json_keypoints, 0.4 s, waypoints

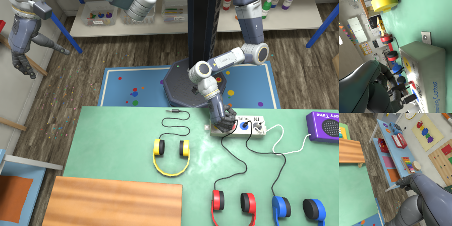R 654 -194 367, 0 0 -100, 91 -41 0, 96, tips 15 -12 123, 21 106 124, 4 106 125, -13 107 122, -28 104 102. L 494 377 87, -10 90 -42, -99 -7 8, 2, tips 18 -33 107, 19 -57 109, 7 -45 63, -10 -43 57, -22 -41 51. Base. Camera 786 325 765, -31 -27 -91, -45 89 -11
{"right": {"points": [654.7, -194.0, 487.3, 601.3, -170.4, 367.5, 707.2, -217.7, 367.1], "thumb": [15.0, -12.0, 123.1], "index": [21.1, 105.6, 124.2], "middle": [4.0, 106.3, 125.3], "ring": [-12.5, 106.7, 121.6], "little": [-28.1, 104.4, 102.2]}, "left": {"points": [506.2, 268.5, 137.3, 483.1, 375.8, 87.7, 505.4, 377.5, 86.0], "thumb": [18.1, -33.5, 106.7], "index": [18.9, -56.7, 108.9], "middle": [6.6, -45.1, 63.3], "ring": [-9.9, -42.7, 56.9], "little": [-21.6, -41.5, 51.5]}, "base": [0.0, 0.0, 0.000]}

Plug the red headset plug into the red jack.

{"right": {"points": [654.7, -194.2, 487.2, 601.2, -170.6, 367.5, 707.1, -217.9, 367.0]}, "left": {"points": [505.8, 268.6, 118.1, 483.9, 376.0, 68.2, 503.8, 377.5, 66.7], "thumb": [19.8, -52.6, 94.7], "index": [22.8, -37.6, 95.4], "middle": [6.6, -45.1, 62.7], "ring": [-9.9, -43.4, 56.0], "little": [-21.4, -42.1, 50.8]}}
